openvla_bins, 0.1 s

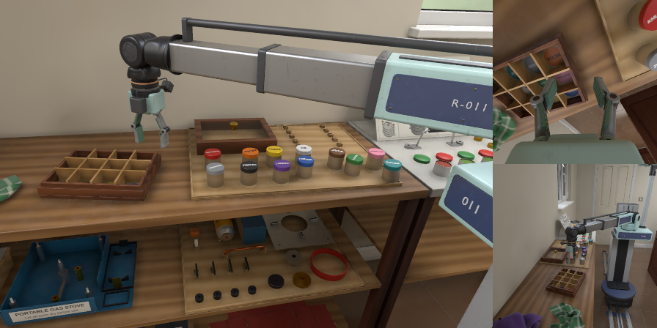R -247 -62 863, -3 87 49, 95 19 -26, 62. Base. Camera 487, 4 -87 -49

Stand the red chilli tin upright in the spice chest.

145 127 133 127 140 135 165 128 128 128
